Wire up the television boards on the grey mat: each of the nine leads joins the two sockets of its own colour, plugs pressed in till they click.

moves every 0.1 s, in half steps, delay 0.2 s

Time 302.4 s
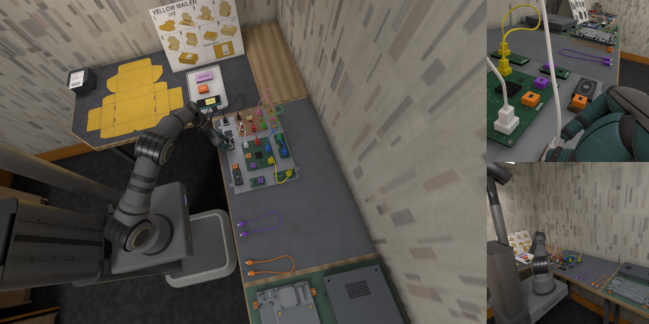C566 R458715367557582507518495402002t513527604i514547606m505538553e419635325

R484482496t500499499i500501499
R474476493t500498499i500502499
R468462495t500492500i499510499m500499503
R468448495t500488500i499515499
R474426495m500499506
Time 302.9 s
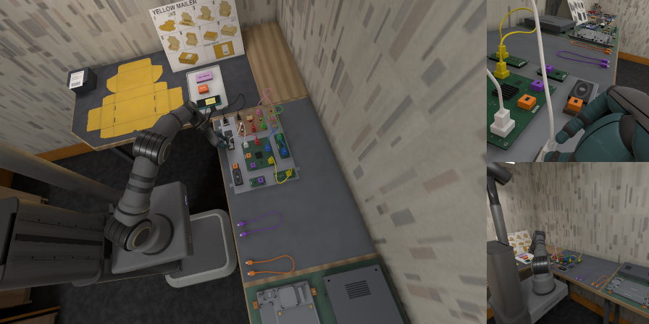C566 R456712366557582506518495402007t513525604i514550606m505538553e418633324

R482406496t500495500m500500504
R490386496m500500505
R494372498m500500504
R498372498
R500382498
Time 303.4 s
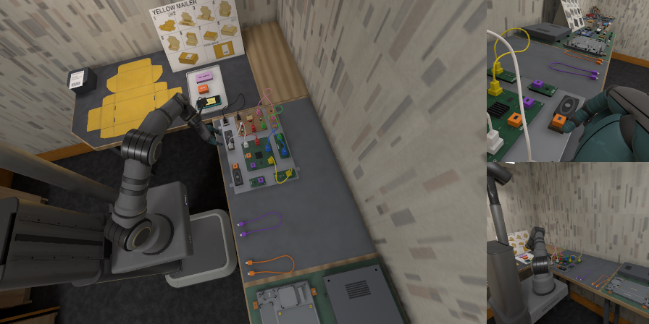C566 R451698366557582507518495402024t513514604i513564605m505537559e415624319

R502408498
R502436496
R502462496
R502482498
hold
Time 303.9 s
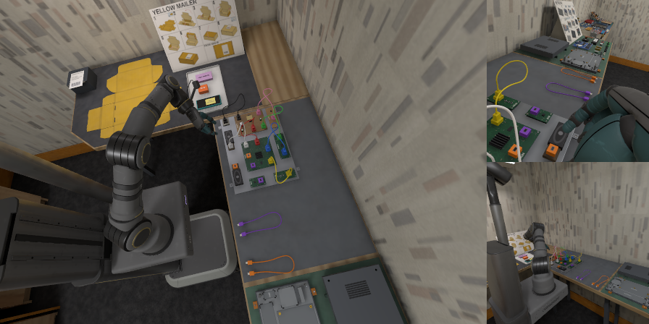C566 R451676366557582507518495402024t513514604i513565605m505537562e413617314

hold
hold
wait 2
R510504488496500504500
R531514467488500514500
R559528433477500528500
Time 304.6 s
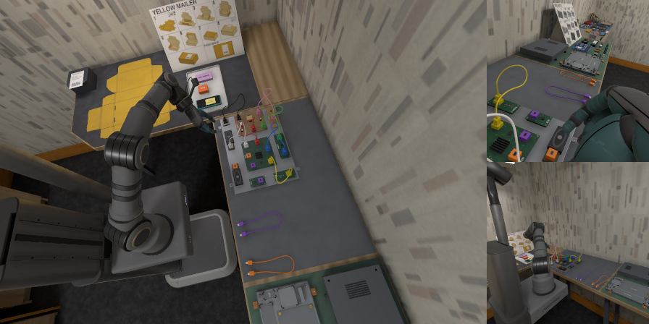C566 R451674366557582506518495402024t513514604i513565605m505537562e412616313

R588544390465502543500
R605560342457502563500e555486449
R604570298454504581500
R589574264460506595500
R559574243470510605500
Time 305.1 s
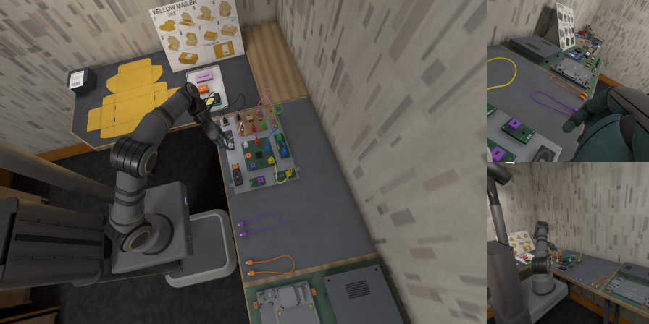C566 R464682347535593489521480404024t513514604i513565605m505537562e419615308

R525566242482512610500
R491558260496512606500
R468544291508512594500
R455532333515512576500e513488432
R458520381515510556500
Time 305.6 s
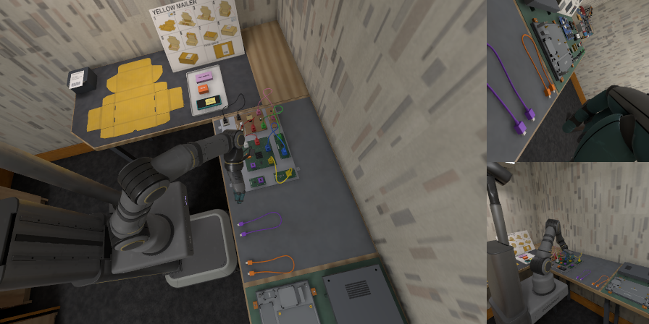C566 R470696298466590473529483406024t513514604i513565605m505537562e431612291

R471512429509506534500
R485506466
hold
hold
hold
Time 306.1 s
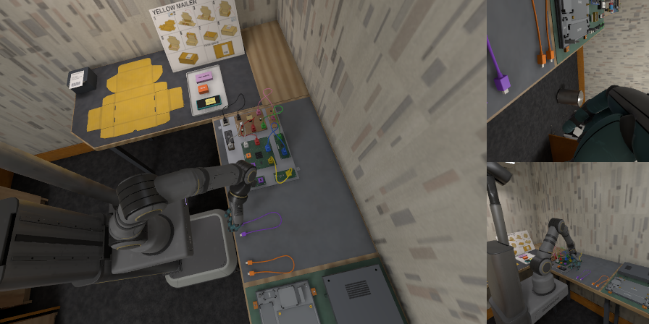C566 R463699279439577482527499404024t513514604i513565605m505537562e432610281

hold
R504490500
R510480500
R524470504
R536468507
R548488509
R552516511
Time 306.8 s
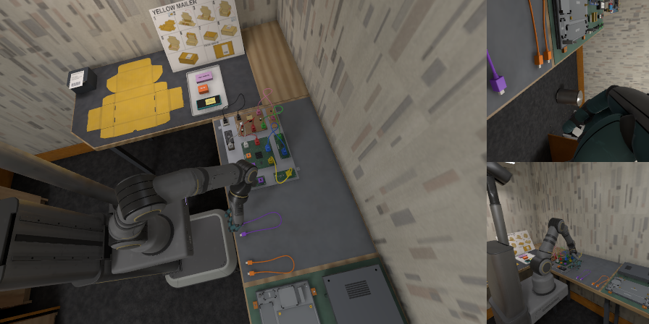C566 R464697279439577482527499404024t513514604i513565605m505537562e432609281

R548556509
R538584509
R526594505502500500500
R516588502
R510564500
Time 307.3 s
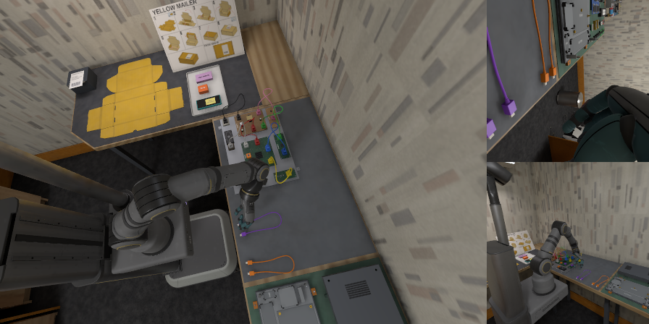C566 R473701281438577482527499404024t513514604i513565605m505537562e439616283

R504542500
R502522500
hold
hold
hold
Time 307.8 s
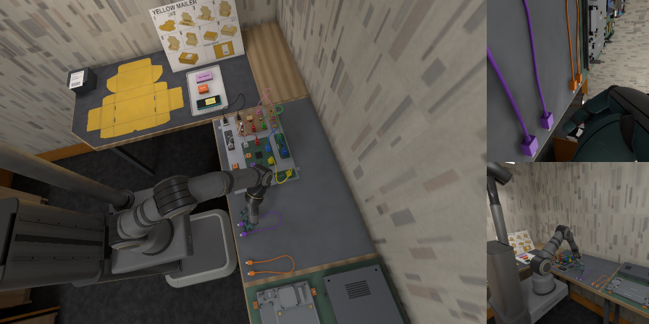C566 R475714282438577483527500404024t513514604i513565605m505537562e445624284

hold
R496518498t499505500i500496500
R492536496
R492544496i500496500
R494538496t500504500i500496500
R496524498i500496500
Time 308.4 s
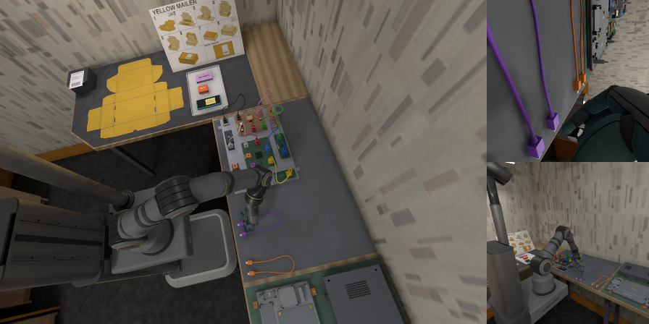C566 R474716282438577483527500404020t513517604i513562605m505537562e446625284

Rt500503500i500496500
Rt500503500i500496500
Rt500504500i500496500
Ri500496500
Rt500504500i500496500
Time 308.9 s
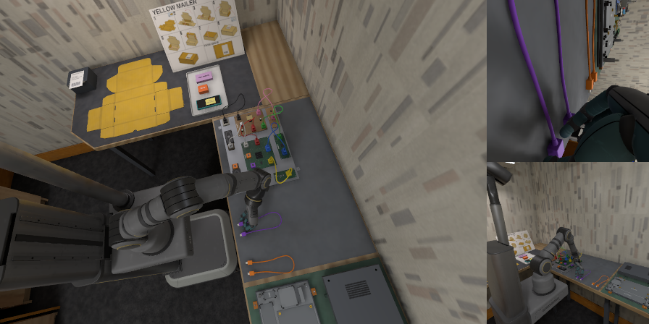C566 R474721282438577483527500404013t513521604i513557605m505537562e447627285

Rt500504500i500496500
Ri500496500
Rt500504500i500496500
Rt500502500
Rt500504499i500496499
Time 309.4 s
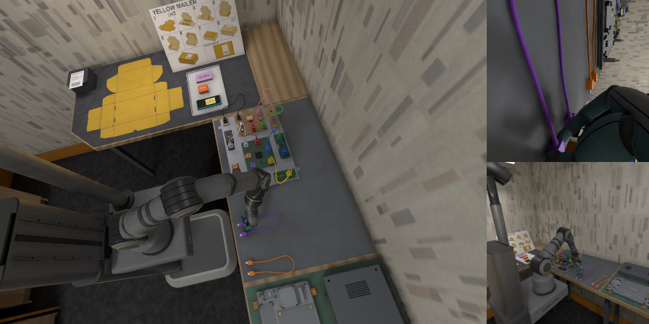C566 R474722282438577483527500404005t513526604i513552605m505537562e447627285

Rt501508497i502492497m500500498
R500496498t501512496i502488495m500500497
R500490498i502489496
R500478502500500498500i502489496m500500497
R500462506502500494500t501512496
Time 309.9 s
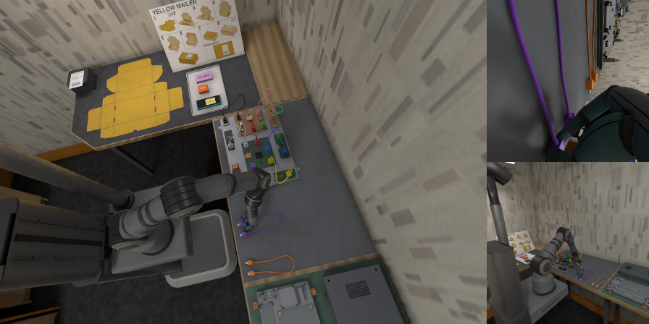C566 R474721281438577483527500404003t513528604i513549605m505537560e447627285

R502446512502500486500m500500497
R502432520504500478500
R501422530507502468500
R501418538511502460500i501489496m500500498
R501418542511502454500
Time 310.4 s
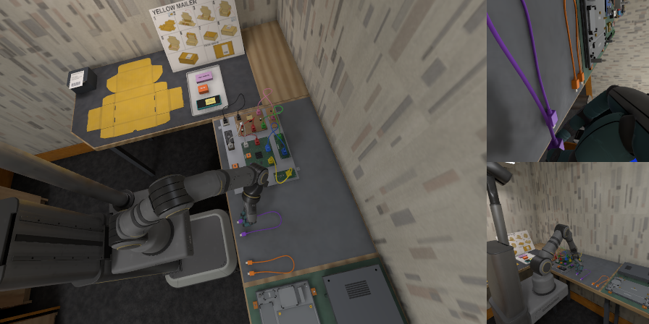C566 R474713284445582484527499404002t513528604i514549605m505537556e443621284

R501418542513502452500
R501422546511502452500m500500498
R503430550513502452500
R503442556511502452500
R505458564513502452500
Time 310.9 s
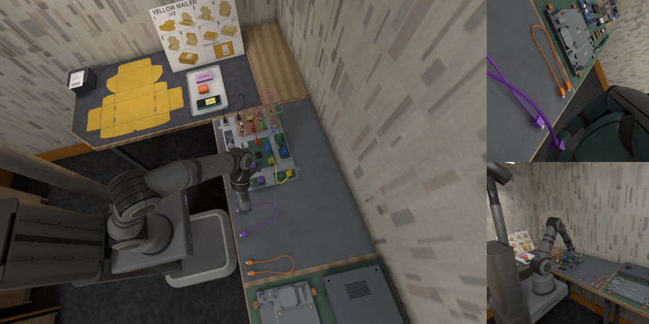C566 R475697293473596491525499403002t513528604i514549605m505537554e429608282

R505474572513502452500
R506486580513502452500
R508494584513502450500
R508500588511502450500
R508502588511502450500
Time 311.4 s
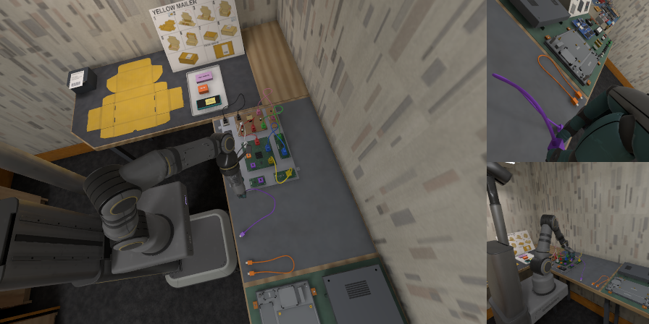C566 R477691306505600500523498403002t513528604i514549605m505537553e420603283

R508502588513500452500
R508504586513500452500
R508506584513500452500
R508516580513502450500
R507528574513502450500
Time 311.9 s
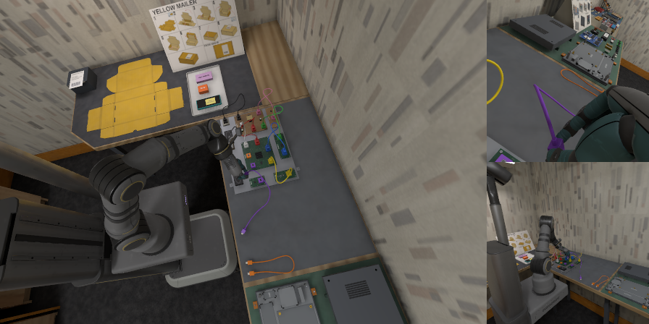C566 R480691324538592507522498402002t513528604i514549605m505537553e420605290

R505544564513502452500t502511496m500501499e509540568
R503558554513502454500
R501568540511500460500
R501570530509500466500
R502564520506500476500
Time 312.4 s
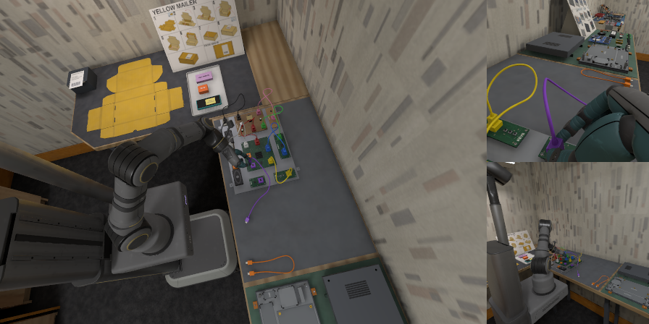C566 R482698338566574513520499402003t513528604i514549605m505538552e422612302

R502556510
R502542504
R500530498502500498500
R500518498
hold
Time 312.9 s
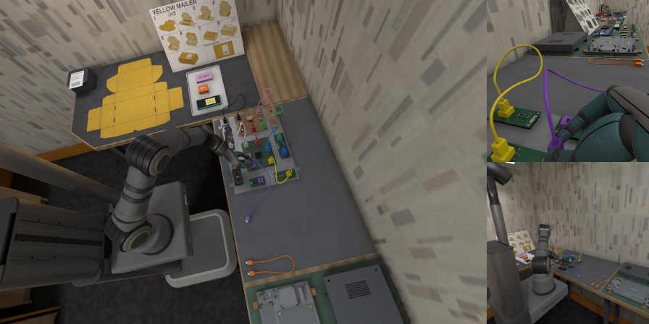C566 R482709342575565515520499402003t514528604i514549605m505538552e424621312

hold
hold
hold
hold
R502504498494502498500
